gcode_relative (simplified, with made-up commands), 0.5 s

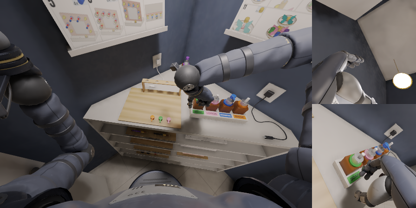R 428 -200 1000, 0 -1 -100, 35 -94 1, 33, tips 15 23 125, 24 70 125, 6 71 126, -10 40 66, -21 39 60. L 344 219 1436, 33 -63 70, 20 -68 -71, 96, tips 15 12 123, 21 -106 124, 4 -106 125, -13 -107 122, -28 -104 102. Camera 126 -3 1394, 62 -3 -78, -4 -100 0

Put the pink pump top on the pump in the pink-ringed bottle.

T1 G91 G1 X-13.8 Y93.8 Z-50.0 A0.2 B-0.1 C1.0 S32.6
